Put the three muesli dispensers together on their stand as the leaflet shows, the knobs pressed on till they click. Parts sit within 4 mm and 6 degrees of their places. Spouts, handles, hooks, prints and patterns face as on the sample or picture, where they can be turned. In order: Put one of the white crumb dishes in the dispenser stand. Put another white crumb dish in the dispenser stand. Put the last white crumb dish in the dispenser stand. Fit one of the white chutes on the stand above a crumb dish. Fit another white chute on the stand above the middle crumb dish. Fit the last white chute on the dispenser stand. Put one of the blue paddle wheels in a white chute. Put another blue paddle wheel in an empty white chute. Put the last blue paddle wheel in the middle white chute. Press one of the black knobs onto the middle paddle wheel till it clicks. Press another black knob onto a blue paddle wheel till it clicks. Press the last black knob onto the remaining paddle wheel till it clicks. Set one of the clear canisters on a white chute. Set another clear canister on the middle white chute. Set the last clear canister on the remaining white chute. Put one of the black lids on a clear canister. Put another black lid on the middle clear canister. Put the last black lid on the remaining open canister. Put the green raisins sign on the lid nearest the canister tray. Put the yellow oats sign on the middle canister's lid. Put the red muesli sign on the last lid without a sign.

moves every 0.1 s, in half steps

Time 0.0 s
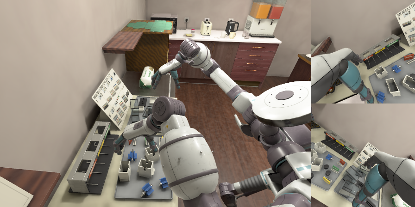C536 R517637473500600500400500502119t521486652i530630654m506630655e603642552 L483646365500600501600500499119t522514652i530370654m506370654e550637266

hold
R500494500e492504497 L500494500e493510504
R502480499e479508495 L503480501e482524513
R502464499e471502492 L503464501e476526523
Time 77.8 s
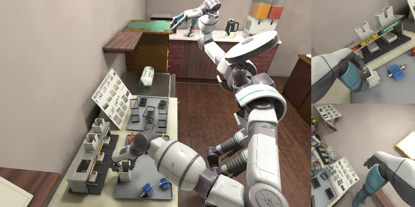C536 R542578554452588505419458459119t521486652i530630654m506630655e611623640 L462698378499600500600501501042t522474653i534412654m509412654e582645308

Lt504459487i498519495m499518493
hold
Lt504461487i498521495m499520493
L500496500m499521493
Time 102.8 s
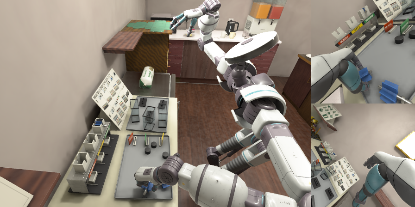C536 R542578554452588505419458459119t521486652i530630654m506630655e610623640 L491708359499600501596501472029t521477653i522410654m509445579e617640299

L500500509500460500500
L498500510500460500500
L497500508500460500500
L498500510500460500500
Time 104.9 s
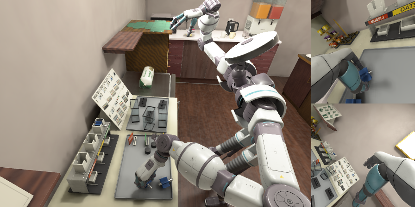C536 R542578554452588505419458459119t521486652i530630654m506630655e610623640 L490711366499600500575501566029t521477653i522410654m509445579e594639304

Lt500501500i500499500
hold
Lt500501500
Lt500501500i500499500
Lt500503500i500497500
Lt500507500i499492500m500501504
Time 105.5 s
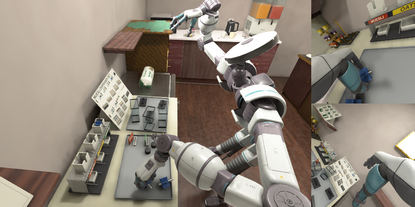C536 R542578554452588505419458459119t521486652i530630654m506630655e610623640 L490711366499600500575501566034t521480653i522407654m509445579e594639304

Lt500509500i499489500m500500507
Lt501510500i500488500m500500507
Lt500510500i500488500m500500508
Lt500511500i500489500m500500507
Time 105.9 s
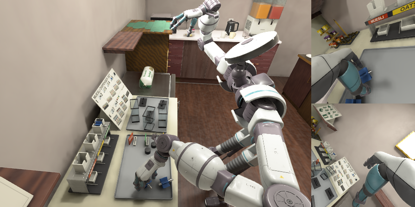C536 R542578554452588505419458459119t521486652i530630654m506630655e610623640 L490711366499600500575501566051t521491653i521394654m509445587e594639304

Lt500512500i500489500
Lt500509500i500491500m500500503
hold
hold
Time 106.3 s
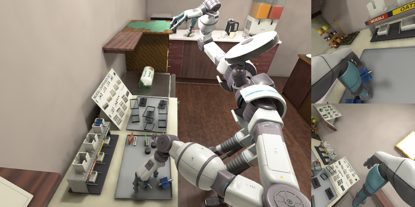C536 R542578554452588505419458459119t521486652i530630654m506630655e610623640 L490711366499600500575501566069t521503653i521381654m509446592e594639304

L500496500
L500478500
L500460500500502500500
L500454500500512500500
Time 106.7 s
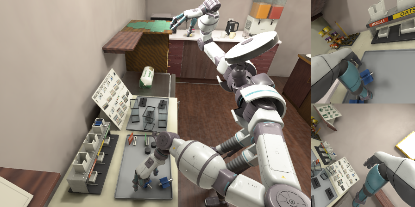C536 R542578554452588505419458459119t521486652i530630654m506630655e610623640 L490705366499600500576501565070t521503653i521381654m509446592e595638304

L500462500499522498500
L502474499500532500500
L500486500500536500500
L502494499500538500500
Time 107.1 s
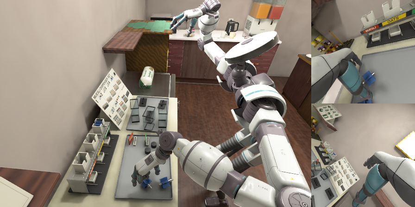C536 R542578554452588505419458459119t521486652i530630654m506630655e610623640 L490701366500600500589501546070t521503653i521381654m509446592e601638302

L499494498501540502500
L501494497503540501500
L502494499503538501500
L502494499500538500500
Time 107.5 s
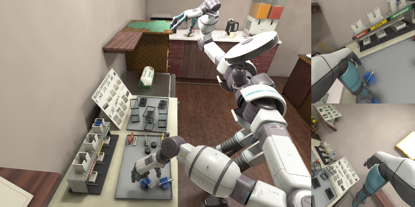C536 R542578554452588505419458459119t521486652i530630654m506630655e610623640 L490699366499600500597501523070t521503653i521381654m509446592e608639300

L500494500500538500500
L499494498502538499500
L501494497503538501500
L501498497503538501500
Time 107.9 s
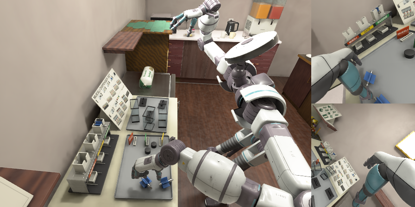C536 R542578554452588505419458459119t521486652i530630654m506630655e610623640 L490698365499600500600501492070t521503653i521381654m509446592e613639299

L503502496500536500500
L501506497500534500500
L500506500500534500500
L500506500502534499500
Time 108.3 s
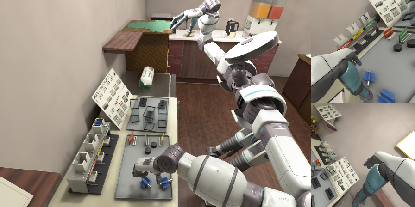C536 R542578554452588505419458459119t521486652i530630654m506630655e610623640 L491699365499600500594501467070t521503653i521381654m509446592e615639299

L500506500502532499500
L502506499502530499500
L502506499500532500500
L500506500500532500500
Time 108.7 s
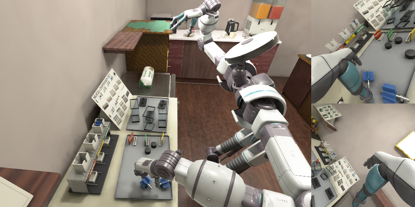C536 R542578554452588505419458459119t521486652i530630654m506630655e610623640 L491700365499600500586501449070t521503653i521381654m509446592e614639299

L499506498500532500500
L500506500500532500500
L500506500500530500500
L500504500502524499500
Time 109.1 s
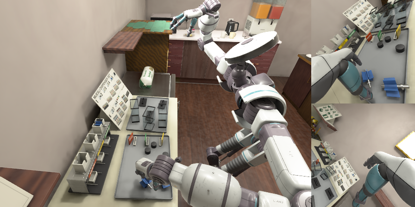C536 R542578554452588505419458459119t521486652i530630654m506630655e610623640 L491701365499600500571501429070t521503653i521381654m509446592e611639300

L500502500502518499500
L500502500500510500500
hold
hold
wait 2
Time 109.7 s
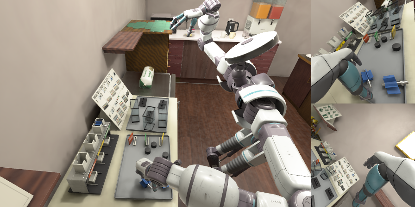C536 R542578554452588505419458459119t521486652i530630654m506630655e610623640 L491702365499600500566501425070t521503653i521381654m509446592e610639300

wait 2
L499518498499502498500t500496500i500504500
L497536499t500493500i500507500
L498546501t500490500i500510500
L498540501t500489500i500511500
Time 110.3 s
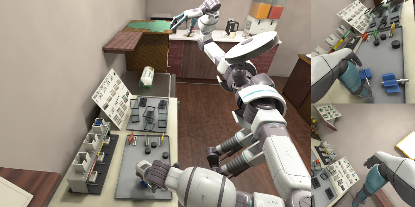C536 R542578554452588505419458459119t521486652i530630654m506630655e610623640 L490708365500600500565500424060t521497653i521388654m509446592e608640300

L500526500t500498500i500501500
Lt500495500i500505500m500500499
Lt500490500i501511500m500500496
Lt501482499i502518499
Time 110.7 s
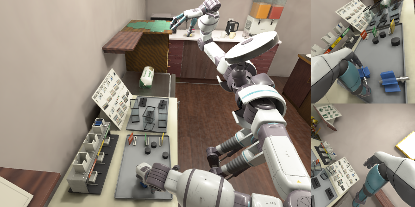C536 R542578554452588505419458459119t521486652i530630654m506630655e610623640 L490711365500600500565500424050t521490653i521395655m509446591e608640300

Li502516499m500500496
Lt501482499i502517499m500500496
Li501517499m500500496
Lm500500496
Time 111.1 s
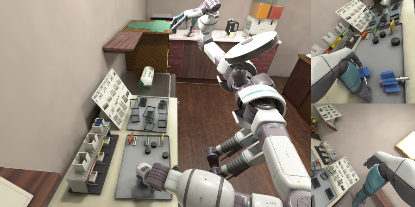C536 R542578554452588505419458459119t521486652i530630654m506630655e610623640 L490711365500600500565500424048t522489653i522396655m509445586e608640300

L500496500t501482499m500500496
L498480501
L494460501500498500500m500500496
L472440503500492500500
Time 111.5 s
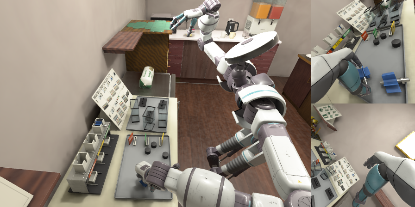C536 R542578554452588505419458459119t521486652i530630654m506630655e610623640 L490707365500600500566500425048t522489653i521396654m509445582e608640300

L449428505500484500500
L428428509500478500500m500499498
L420432509500474500500
L415434509500472500500
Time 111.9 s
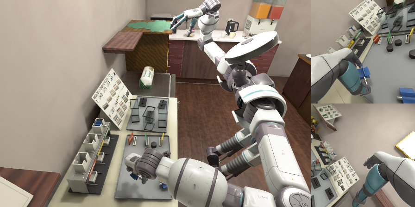C536 R542578554452588505419458459119t521486652i530630654m506630655e610623640 L477693366500600501576500435048t522489653i521396654m509445579e598639302

L415434509500472500500e434482520
L416432511501472502500e433474522
L418430510499472503500
L418432510499472503500
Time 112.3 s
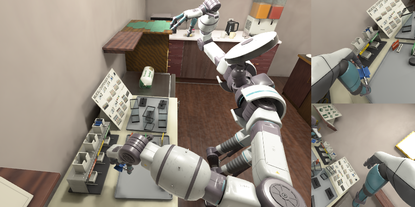C536 R542578554452588505419458459119t521486652i530630654m506630655e610623639 L460679368500600502587501451048t522489653i521396654m509444578e584634307

L415434509499472503500
L412438508498472501500
L411442509498472501500
L404450510499472503500e427470550
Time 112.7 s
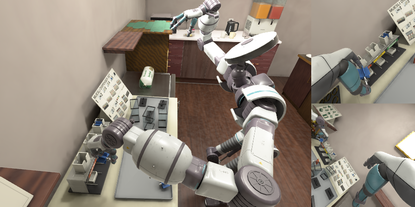C536 R542578554452588505419458459119t521486652i530630654m506630655e610623639 L442665370500600502595500470048t522489653i521396654m509444578e569630315

L403460511499472503500e424468554
L400472510498472501500e421474560
L405490507498474501500e425486560
L433512505497482504500e453496539
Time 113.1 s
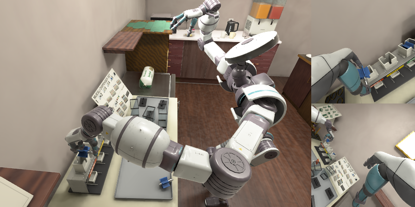C536 R542578554452588505419458459119t521486652i530630654m506630655e610623640 L422659372500600502599500489048t522489653i521396654m509444578e553624327

L467532501497490504500e480504514
L492526497
L501510497
L502500499
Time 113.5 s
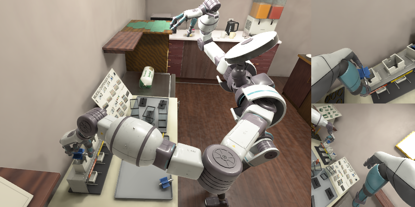C536 R542578554452588505419458459119t521486652i530630654m506630655e610623640 L417663372499600501600501493048t522489653i521396654m509444578e550625329

hold
hold
hold
hold
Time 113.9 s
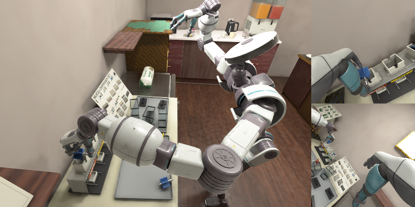C536 R542578554452588505419458459119t521486652i530630654m506630655e610623640 L417663372499600501600502493048t522489653i521396654m509444578e550625329

hold
hold
hold
L498514501499500498500
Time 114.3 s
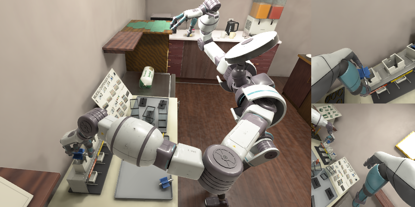C536 R542578554452588505419458459119t521486652i530630654m506630655e610623640 L417663372499600501600502493048t522489653i521396654m509444578e550625329

L496528502
L498538501
L500536500
L502536499
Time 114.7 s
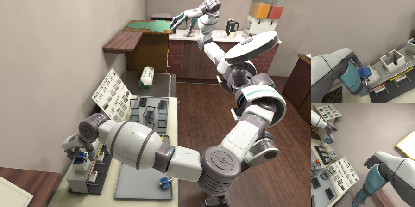C536 R542578554452588505419458459119t521486652i530630654m506630655e610623640 L417671372499600501600501493048t522489653i521396654m509444578e550628329

L500534500
L500534500
L500530500
L500518500
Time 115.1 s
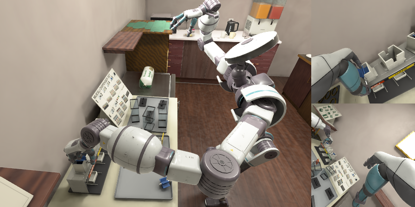C536 R542578554452588505419458459119t521486652i530630654m506630655e610623640 L417677372499600501600501493048t522489653i521396654m509444578e550631328

hold
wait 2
Lt500491500i501509500
Lt500499500i500501500
Lt500501500i500499500
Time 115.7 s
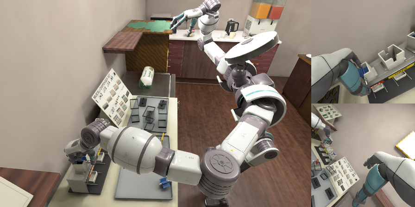C536 R542578554452588505419458459119t521486652i530630654m506630655e610623640 L417678372499600501600501493049t521490653i521396655m509444578e550631328

hold
Lt500501500i500499500
Lt500501500i500499500
Lt500505500i500495500m500500501
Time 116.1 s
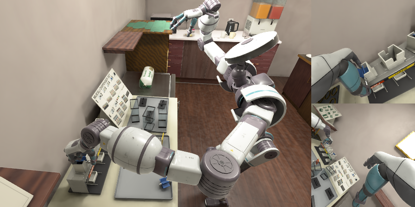C536 R542578554452588505419458459119t521486652i530630654m506630655e610623640 L417678372499600501600501493052t521491653i521394654m509444578e550631328

Lt500508500i500491500m500501507
Lt500510500i500490500m500502509
Lt500509500i500491500m500501510
Lt500505500m500500507
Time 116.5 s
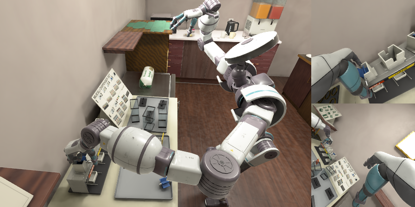C536 R542578554452588505419458459119t521486652i530630654m506630655e610623640 L417678372499600501600501493066t521501653i521383655m509446587e550631328

Lm500499505
L500488500m500500503e498490501
Re500500500 L500466500e499480503
L506442499m500500501e504474500
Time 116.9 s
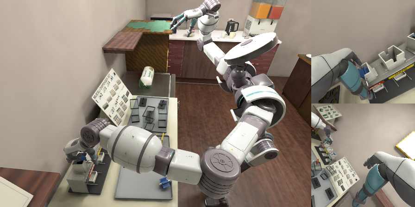C536 R542578554452588505419458459119t521486652i530630654m506630655e609624639 L417676372500600501600500493070t521503653i521380654m509446592e550629329

Re510494502 L520420499
L552438496497496499500
L586458493499490498500e560488454
L607472491500488500500e580488442
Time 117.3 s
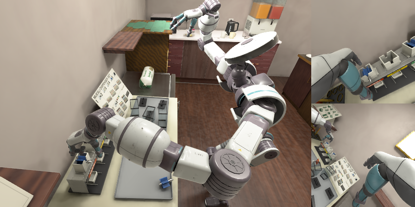C536 R542578554452588505419458459119t521486652i530630654m506630655e611623640 L427662371499600500600501496070t521503653i521380654m509446593e557625324

L618486490502486499500
L620494494501486497500
L618492494501488497500
L618498494501488497500e583512456
